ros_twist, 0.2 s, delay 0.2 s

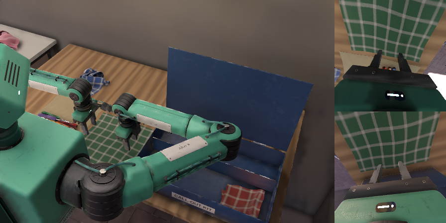R 451 -91 61, 5 0 -100, 100 -1 5, 47. L 453 107 59, 4 0 -100, -100 0 -4, 47. Base. Camera -257 -571 1041, 66 30 -69, 42 -91 1

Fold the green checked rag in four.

right_twist: {linear: {x: 0.002, y: -0.001, z: -0.001}, angular: {x: 0.00, y: 0.02, z: 0.00}}
right_gripper: {position: 0.047}
left_twist: {linear: {x: 0.002, y: -0.002, z: 0.003}, angular: {x: 0.00, y: 0.00, z: 0.00}}
left_gripper: {position: 0.047}
cmd_vel: {linear: {x: 0.000, y: 0.000}, angular: {z: 0.00}}
